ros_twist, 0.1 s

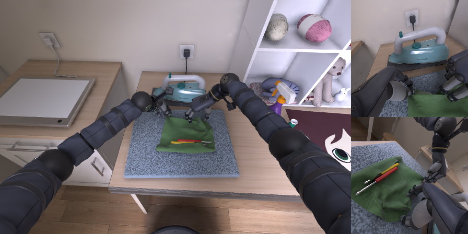R 615 -104 777, 0 1 -100, -11 99 1, 51, tips 15 15 124, 24 81 126, 7 81 125, -10 40 65, -21 39 58. L 642 32 790, -2 -45 -89, -99 -14 9, 0, tips 15 -42 125, 21 -51 126, 5 -49 126, -13 -47 122, -28 -49 109. Base. Head 0 50. Camera 127 0 1378, 64 0 -77, 0 -100 0

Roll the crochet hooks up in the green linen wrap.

right_twist: {linear: {x: 0.001, y: -0.011, z: -0.001}, angular: {x: 0.00, y: 0.00, z: 0.00}}
right_gripper: {position: 0.042}
right_thumb: {thumb_x: 0.005, thumb_y: 0.063, thumb_z: -0.006}
right_index: {index_x: -0.005, index_y: -0.018, index_z: -0.004}
right_middle: {middle_x: 0.000, middle_y: -0.014, middle_z: -0.005}
right_ring: {ring_x: 0.001, ring_y: 0.010, ring_z: -0.006}
right_little: {little_x: 0.000, little_y: 0.000, little_z: 0.000}
left_twist: {linear: {x: 0.000, y: 0.000, z: 0.000}, angular: {x: 0.00, y: 0.00, z: 0.00}}
left_gripper: {position: 0.000}
left_thumb: {thumb_x: 0.000, thumb_y: 0.000, thumb_z: 0.000}
left_index: {index_x: 0.000, index_y: 0.000, index_z: 0.000}
left_middle: {middle_x: 0.000, middle_y: 0.000, middle_z: 0.000}
left_ring: {ring_x: 0.000, ring_y: 0.000, ring_z: 0.000}
left_little: {little_x: 0.000, little_y: 0.000, little_z: 0.000}
cmd_vel: {linear: {x: 0.000, y: 0.000}, angular: {z: 0.00}}
head: {pan: 0.00, tilt: 0.00}
